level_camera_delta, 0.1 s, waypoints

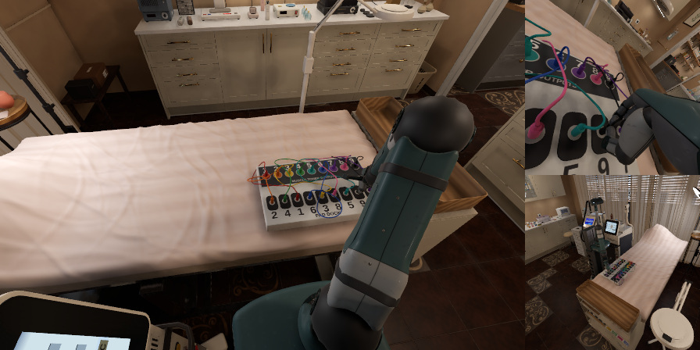R 388 724 560, 0 100 0, 48 -1 88, 0, tips 17 35 106, 19 53 107, 6 44 69. Base. Head -12 49. Camera 798, 0 75 66, 100 0 0

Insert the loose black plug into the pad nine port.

R501501500500500500531t496479506i496528505m500500502 B500500500 E500497
